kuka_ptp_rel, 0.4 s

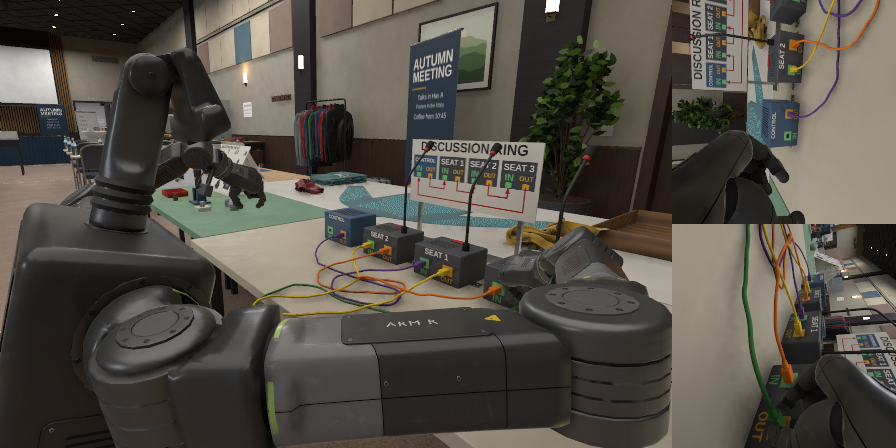R joints 114 43 -100 68 136 -39 -98, 743 -198 43, 66 9 -74, -1 99 11, 2, tips 15 34 124, 16 57 125, 6 46 63, -10 43 55, -22 42 50. L joints 152 89 -102 127 69 -83 -6, 468 441 163, 30 59 -75, -89 45 0, 19, tips 15 -23 124, 16 -70 125, 6 -43 74, -10 -40 66, -21 -39 60. Torso joints 109. Base. Camera 33 -520 365, 59 77 -24, 80 -61 0

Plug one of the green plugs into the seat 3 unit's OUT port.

R: PTP_REL {A1 0.10, A2 0.41, A3 -0.03, A4 0.94, A5 -0.51, A6 0.35, A7 0.64}
R: GRIP(0.0)
R: SET_thumb({thumb_x 1.5, thumb_y 2.4, thumb_z -1.4})
R: SET_index({index_x 0.0, index_y 0.5, index_z 1.2})
L: GRIP(18.6)
SET_base({forward -0.3, left 0.0, turn_left -0.03})
